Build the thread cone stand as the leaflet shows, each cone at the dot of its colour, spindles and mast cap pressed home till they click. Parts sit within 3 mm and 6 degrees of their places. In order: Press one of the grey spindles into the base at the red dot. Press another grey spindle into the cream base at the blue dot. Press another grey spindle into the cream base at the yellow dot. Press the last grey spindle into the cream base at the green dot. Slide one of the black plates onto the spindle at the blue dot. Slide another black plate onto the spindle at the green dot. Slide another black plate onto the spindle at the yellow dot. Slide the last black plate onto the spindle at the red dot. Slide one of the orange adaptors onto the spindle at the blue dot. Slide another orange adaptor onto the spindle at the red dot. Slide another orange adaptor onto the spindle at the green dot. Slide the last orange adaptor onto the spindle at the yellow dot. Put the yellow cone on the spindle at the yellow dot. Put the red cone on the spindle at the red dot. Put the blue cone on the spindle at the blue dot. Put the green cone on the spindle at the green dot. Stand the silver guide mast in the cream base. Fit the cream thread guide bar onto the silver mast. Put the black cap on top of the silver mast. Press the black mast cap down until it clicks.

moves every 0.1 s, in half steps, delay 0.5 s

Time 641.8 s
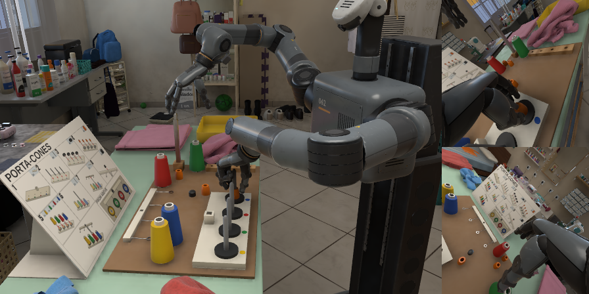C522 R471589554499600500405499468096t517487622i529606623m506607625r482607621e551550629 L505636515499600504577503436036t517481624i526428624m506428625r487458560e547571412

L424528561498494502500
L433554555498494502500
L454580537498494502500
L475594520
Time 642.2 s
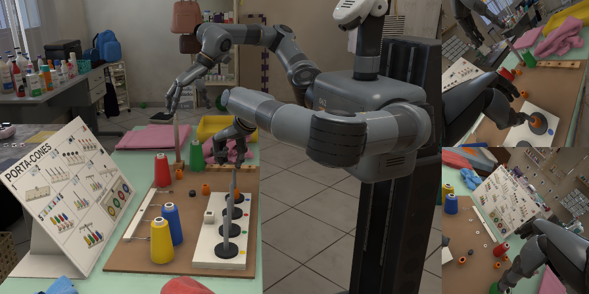C522 R471589554499600500405499468096t517487622i529606623m506607625r482607621e551550629 L501620518499600504578503437035t517479624i526428624m506427625r487459566e545565415

L491582507
L498560500502498502500
L500534498
L502516500
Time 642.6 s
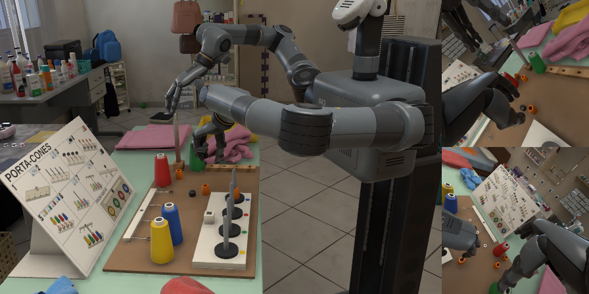C522 R471589554499600500405499469096t517487622i529606623m506607625r482607621e551550629 L486624530499600501580501440034t517479624i526428624m506427625r487460566e535567431

hold
hold
hold
L500508500t500495500i500504500m500505500
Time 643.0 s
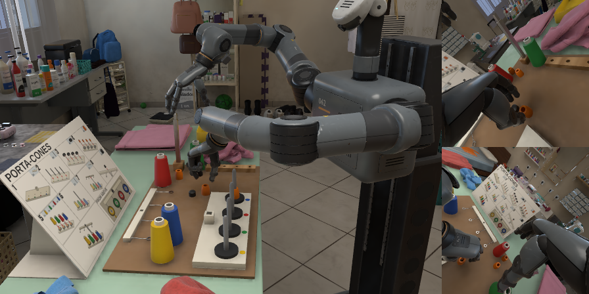C522 R471589554499600500405499468096t517487622i529606623m506607625r482607621e551550629 L482640533499600501581502442034t517479624i526428624m506427625r487460566e532575435

L502516500
L502524500i500504500m500505500
L500526500t500496500i500504500m500505500
L500522500i500504500m500505500
L500516500t500496500i500505500m500505500
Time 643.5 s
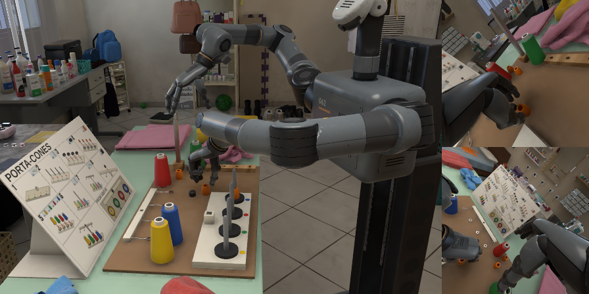C522 R471589554499600500405499468096t517487622i529606623m506607625r482607621e551550629 L483643533498600501582502442034t517479624i526428624m506427625r487460566e532576436

L500510500t500501500i500505500m500501500
Li500505500m500499500
Lt500493498i500502499m500503498
Lt501484496i500503498m500507497r500500497
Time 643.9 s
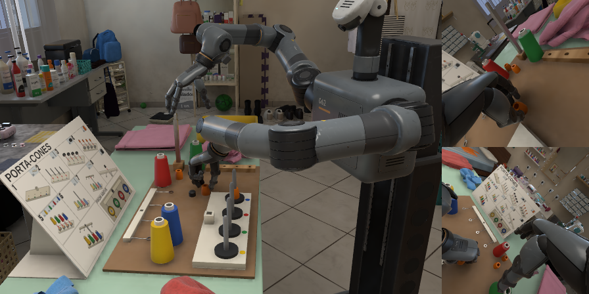C522 R471589554499600500405499468096t517487622i529606623m506607625r482607621e551550629 L483647533498600501582502442024t517473624i525433625m506434625r487460566e532578436

Lt502479494i500506498m500509497
Lt502486497i500504499m500507498r500500497
Lt501488497i500505499r500500497
Lt501486496i500506498m500509497r500500497
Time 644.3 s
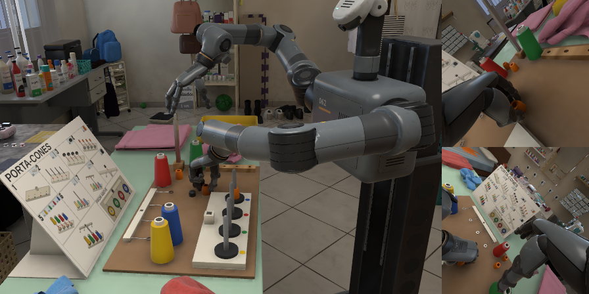C522 R471589554499600500405499468096t517487622i529606623m506607625r482607621e551550629 L483649533498600501582502442021t517474624i525437625m506436625r487460566e532579437

Lt501484496i499507498r500500497
Lt502482494i499508497m500510496r500500497
L500498500t502482495
L503478496i499507498r500499498
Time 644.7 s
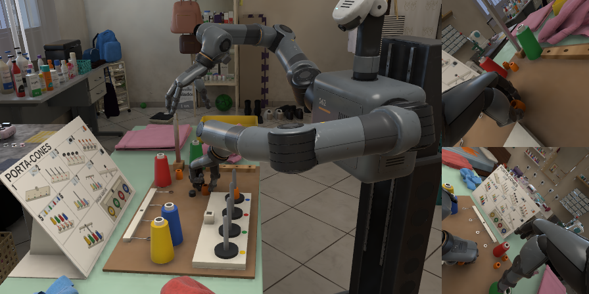C522 R471589554499600500405499468096t517487622i529606623m506607625r482607621e551550629 L483649533498600501582502442018t517471623i525437624m506436625r487460563e532579437

L505452491t501488497i500505499m500507497
L514430474500498500500r500499499
L523422453500496500500r500499499
L532424438500494500500t501487496m500508497r500499499
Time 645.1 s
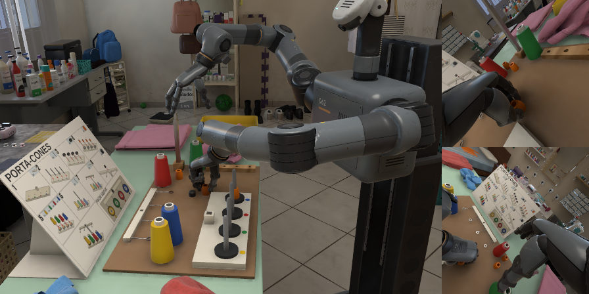C522 R471589554499600500405499468096t517487622i529606623m506607625r482607621e551550629 L483649533498600501582502442017t517471623i525437624m506436625r487460559e532579437

L535434426t501485496i500506498m500509497r500499499
L538442421500496498500t502483495i499507498
L541446417500494498500m500510496
L543450418498494498500i499508498
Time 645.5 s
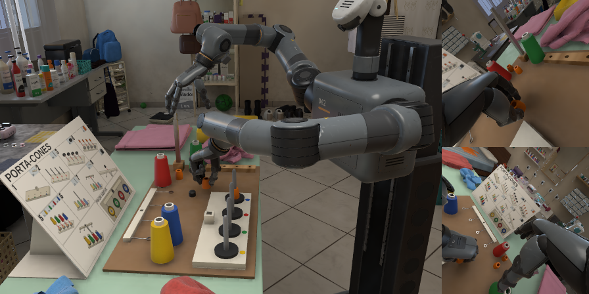C522 R471589554499600500405499468096t517487622i529606623m506607625r482607621e552550629 L485638529498600501582502443018t517471624i525437624m506436625r487458557e535571430

L543454419498496498500
L537462429
L529474442500498500500
L518496462
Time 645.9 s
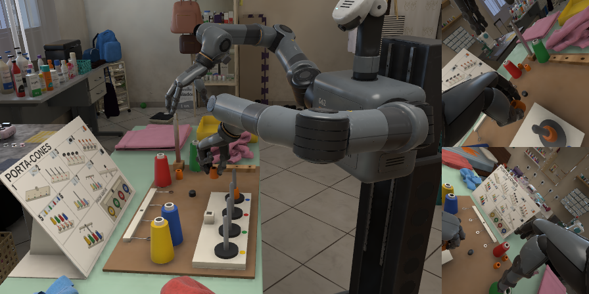C522 R471589554499600500405499468096t517487622i529606623m506607625r482607621e552550629 L491626515498600502584503446018t517471623i525437624m506436625r486457556e543566418

L509514483t501485496i500506498m500508497
L503518494t501487496i500505498
L498510500t501488496m500507497
Lt501488497
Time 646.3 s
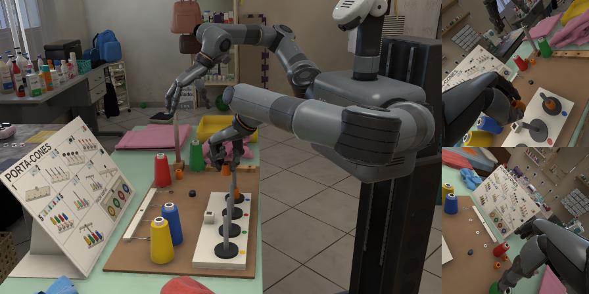C522 R471589554499600500405499468096t517487622i529606623m506607625r482607621e552550629 L501615497498600501586503449017t517471623i525437625m506436625r486457556e562561402

L500500500
hold
hold
L500502500
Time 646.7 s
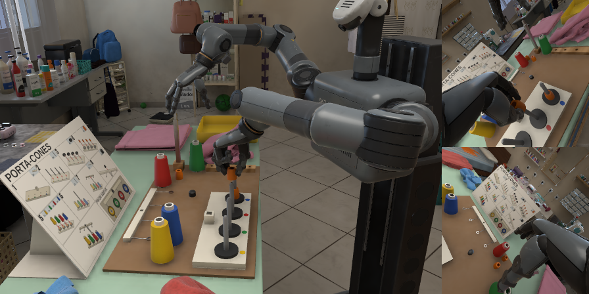C522 R471589554499600500405499468096t517487622i529606623m506607625r482607621e551550629 L503617493498600501586503449018t517471623i525437624m506436625r486457556e564562400

L502506500498500500500
L502512498496500499500
L500516498
L500524500
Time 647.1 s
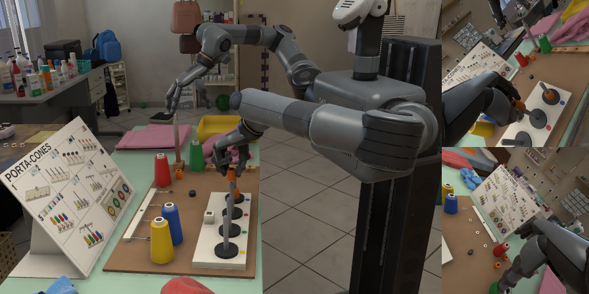C522 R471589554499600500405499468096t517487622i529606623m506607625r482607621e552550629 L503617493498600501586502449018t517471624i525437624m506437624r486457556e564562400

L502532500
L502544500
L500556500
L500562500t501486496
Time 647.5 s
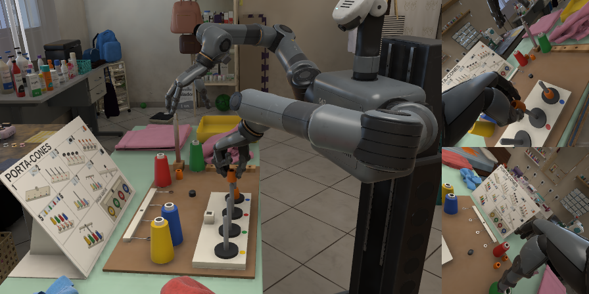C522 R471589554499600500405499468096t517487622i529606623m506607625r482607621e551550629 L503618493498600500586502449018t517471624i525437624m506437624r486457556e563562400

L502562500t501485495i500506498m500508497
L502554500t501484495i499507498
L502540500t501487497i500505499m500507498
L502528500t501486496i500506498m500508497
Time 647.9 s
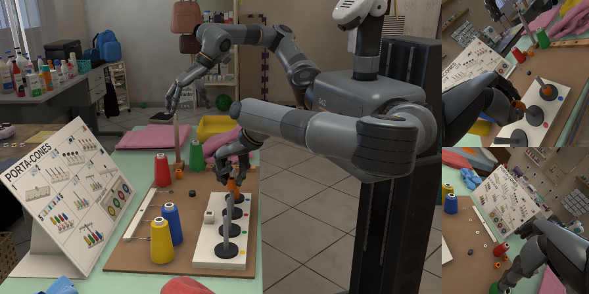C522 R471589554499600500405499468096t517487622i529606623m506607625r482607621e551550629 L503627493498600500586501449018t517471624i525437624m506436624r486457556e561566401

L500516500
Lt502484495i499507498m500509496
hold
L500500500m500509497
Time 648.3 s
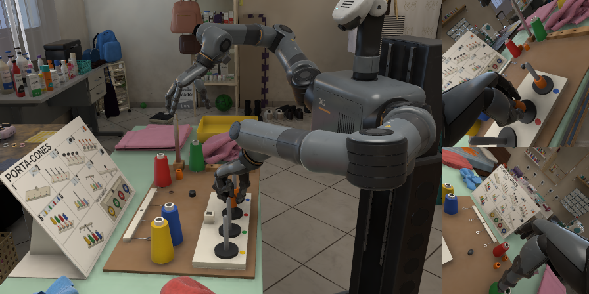C522 R471589554499600500405499468096t517487622i529606623m506607625r482607621e551550629 L503639493498600500586501449018t517471623i525437624m506436625r486457556e559572401

hold
hold
hold
Rr501492501
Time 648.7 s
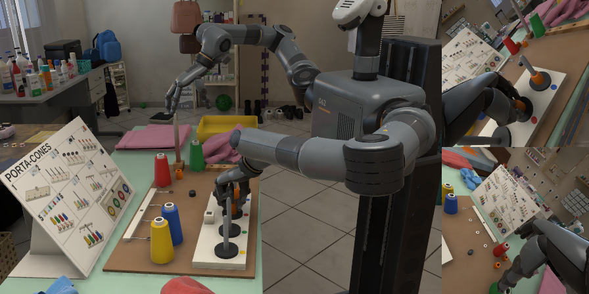C522 R471589554499600500405499468096t517487622i529606623m506607625r482607621e551550629 L503642493498600500586501449018t517471623i525437624m506436625r486457556e559573401

Rr503463497
Rr505438472
Rr504448451
Rr501474456
hold
Rr500498493
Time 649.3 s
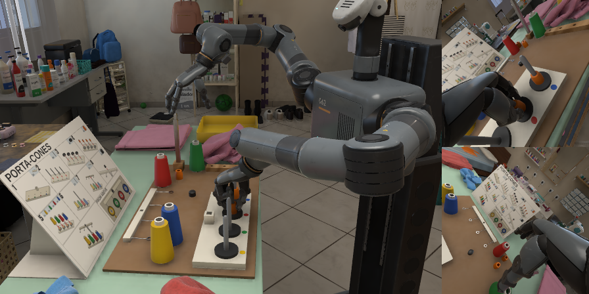C522 R471589554499600500405499468096t517487622i529606623m506607625r483592622e551550629 L503642493498600500586501449018t517470623i525437624m506436625r486457556e559573401

Rr500500495
R498506502500502500500t500505502i499495501m500494500r500501495 Lt501492498i500504499m500505498
R495516503500508500500t500511502i499489501m500489500r500501497 Lt499500500i500501500m500501500
R493526503500512500500t500511502i499489501m500488500 L502498500t500501500i500499500m500499500
